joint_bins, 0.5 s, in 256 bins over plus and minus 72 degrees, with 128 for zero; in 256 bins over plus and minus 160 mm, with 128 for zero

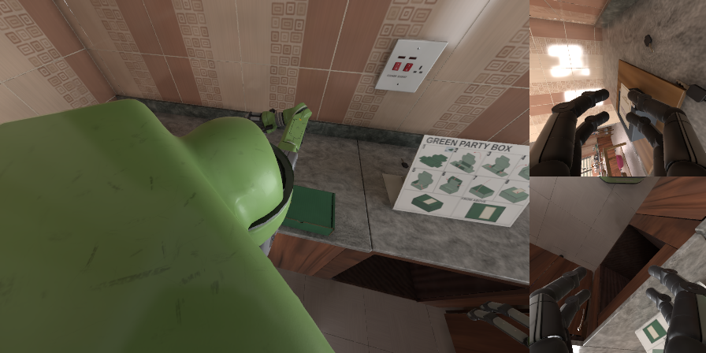R joints 3 -21 96 49 68 -147 -29, 518 -179 1015, 21 13 -97, -1 99 14, 85, tips 19 -51 147, 18 51 147, -18 50 146, -18 -50 146. L joints 47 30 45 20 -24 -130 137, 259 730 1030, -82 47 -33, 28 -17 -95, 25, tips 18 21 146, 18 -20 147, -18 -20 147, -18 20 147. Torso joints 695. Base. Head 66 52. Camera 64 71 1535, 25 56 -79, 91 -41 0

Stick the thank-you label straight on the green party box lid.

128 128 128 128 128 128 128 172 128 128 128 128 128 128 128 128 128 128 128 128 131 136 108 121 113 137 138 51 128 128 128 128 128 128 128 128 128 128 128 128 128 128 128 128 128 128
